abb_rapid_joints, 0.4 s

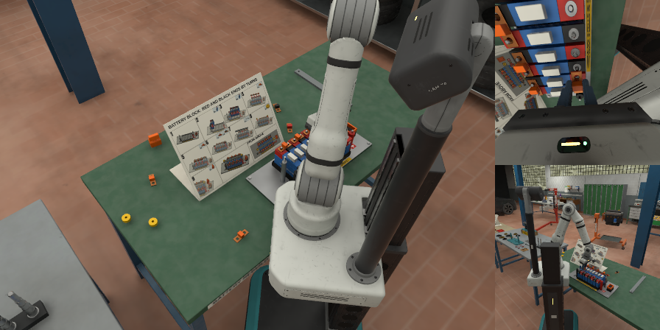R joints 98 14 144 13 32 22, 48 -268 153, 15 15 -98, -74 67 0, 19. Torso joints 593. Base. Camera 167 630 1117, 8 -64 -76, -99 -11 -1
MoveAbsJ [98.3,14.2,144.5,13.3,32.1,22.2], vmax, fine, tool0;
g_MoveTo 19.3;
Set_torso [593.3];
Set_base [0.0,0.0,0.0];

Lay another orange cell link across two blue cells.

MoveAbsJ [98.3,16.2,144.8,14.0,29.7,21.4], vmax, fine, tool0;
g_MoveTo 10.4;
Set_base [-0.2,-0.1,0.0];
